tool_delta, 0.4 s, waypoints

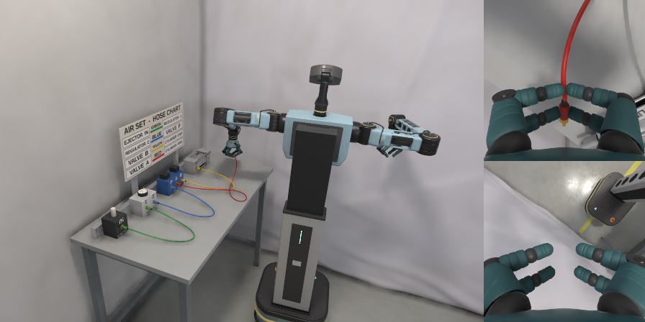R 878 731 1727, 0 100 0, -97 0 -24, 26, tips 19 -21 109, 19 22 109, -19 21 109, -19 -21 109. L -24 882 1962, 0 100 0, -89 0 -46, 0, tips 19 8 107, 19 -8 106, -19 -11 106, -19 11 106. Base. Camera 971, 2 42 91, 100 -4 0

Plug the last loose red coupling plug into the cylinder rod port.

R501500500500500500501t500500499i500500500m500500500r500500500 L452525523500499428501t500487489i500518482m500519483r500481483 B500500500
